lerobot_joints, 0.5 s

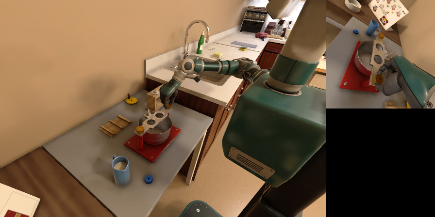R joints 72 59 -76 112 100 -60 -34, 465 -108 154, 1 0 -100, 17 99 0, 11, tips 10 28 125, 20 63 125, 7 45 69, -10 42 62, -22 41 56. Torso joints 676. Base. Camera 49 450 627, 51 -63 -58, -75 -66 7
{"j1.pos": 72.0, "j2.pos": 59.4, "j3.pos": -75.7, "j4.pos": 111.9, "j5.pos": 100.3, "j6.pos": -59.9, "j7.pos": -34.1, "grip.pos": 11, "thumb_x.pos": 9.5, "thumb_y.pos": 28.4, "thumb_z.pos": 124.6, "index_x.pos": 20.3, "index_y.pos": 63.5, "index_z.pos": 125.2, "middle_x.pos": 6.7, "middle_y.pos": 45.2, "middle_z.pos": 69.3, "ring_x.pos": -9.9, "ring_y.pos": 41.7, "ring_z.pos": 62.2, "little_x.pos": -21.5, "little_y.pos": 40.5, "little_z.pos": 56.1, "t1.pos": 675.6, "forward.pos": 0.0, "left.pos": 0.0, "turn_left.pos": 0.0}

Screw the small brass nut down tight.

{"j1.pos": 72.0, "j2.pos": 59.4, "j3.pos": -75.7, "j4.pos": 111.9, "j5.pos": 100.2, "j6.pos": -59.9, "j7.pos": -34.0, "grip.pos": 18, "thumb_x.pos": 17.0, "thumb_y.pos": 24.2, "thumb_z.pos": 124.1, "index_x.pos": 14.7, "index_y.pos": 69.3, "index_z.pos": 125.0, "middle_x.pos": 6.6, "middle_y.pos": 45.2, "middle_z.pos": 68.6, "ring_x.pos": -9.9, "ring_y.pos": 41.7, "ring_z.pos": 62.4, "little_x.pos": -20.8, "little_y.pos": 40.6, "little_z.pos": 55.3, "t1.pos": 675.6, "forward.pos": 0.0, "left.pos": 0.0, "turn_left.pos": 0.0}
